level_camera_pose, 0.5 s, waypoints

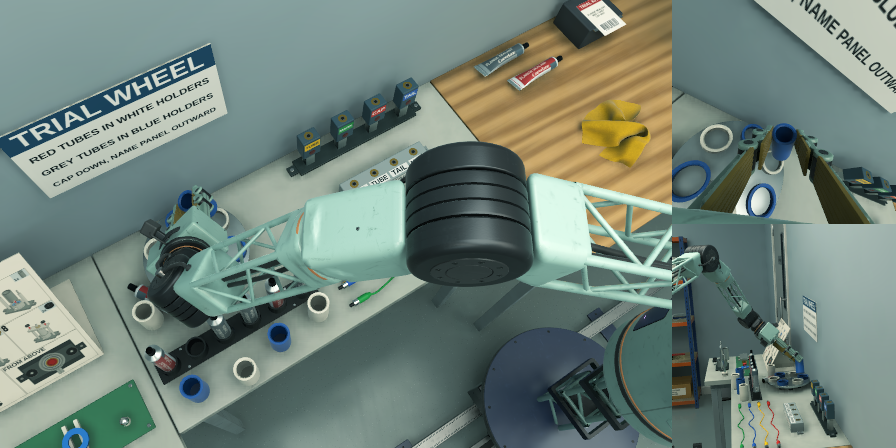R -259 1062 489, -19 66 73, 70 -43 57, 43. Base. Camera 2099, 3 92 39, 100 -4 0
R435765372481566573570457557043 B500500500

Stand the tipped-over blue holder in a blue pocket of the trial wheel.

R426769373455564563580497560040
